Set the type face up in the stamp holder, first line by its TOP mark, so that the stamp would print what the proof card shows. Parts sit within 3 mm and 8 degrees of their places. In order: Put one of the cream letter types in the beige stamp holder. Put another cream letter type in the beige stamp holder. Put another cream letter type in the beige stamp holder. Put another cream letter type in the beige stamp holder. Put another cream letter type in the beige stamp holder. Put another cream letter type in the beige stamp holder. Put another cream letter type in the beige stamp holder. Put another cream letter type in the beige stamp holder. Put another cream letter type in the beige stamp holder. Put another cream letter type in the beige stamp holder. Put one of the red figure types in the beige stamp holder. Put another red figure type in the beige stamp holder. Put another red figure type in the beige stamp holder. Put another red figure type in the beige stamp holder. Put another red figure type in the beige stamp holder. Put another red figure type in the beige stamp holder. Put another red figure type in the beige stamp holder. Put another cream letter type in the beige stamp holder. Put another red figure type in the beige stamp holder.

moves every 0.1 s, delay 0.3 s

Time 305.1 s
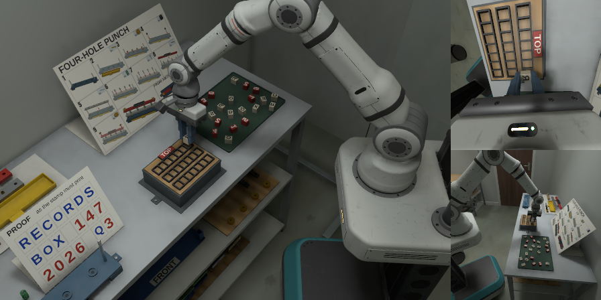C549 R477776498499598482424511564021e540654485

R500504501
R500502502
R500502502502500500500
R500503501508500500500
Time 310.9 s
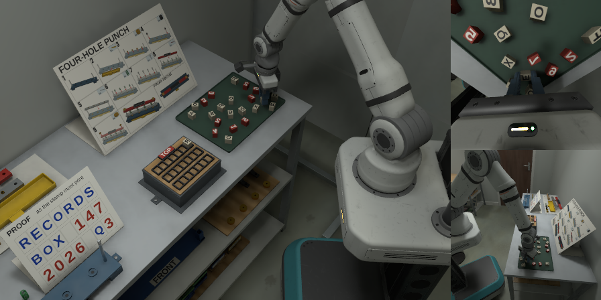C549 R537795559500600500477500597021e564657520

R500496500
R500491500
R499479499
R497468497500499500500
R490460489499497500500
R481460480498494500500
R469469468497491500500
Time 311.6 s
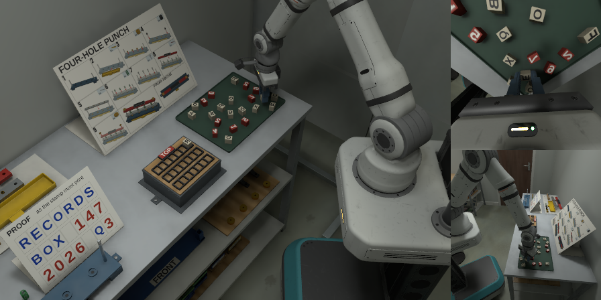C549 R536790559500600500477500597021e566654518

R459481458496488500500
R453491452496487501500
R450498450496486501500
R450500449496486501500
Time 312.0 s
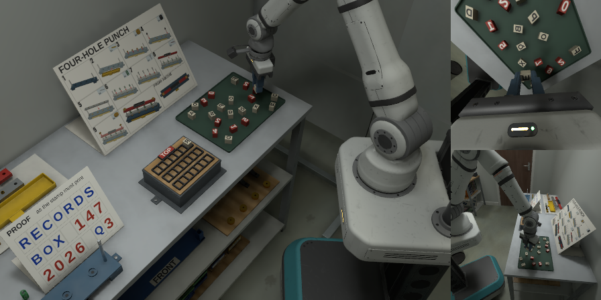C549 R528774550500600498468502595021e567645506

R450501449495486502500
R450501448495486503500
R450500449495486503500
R452500451495486502500
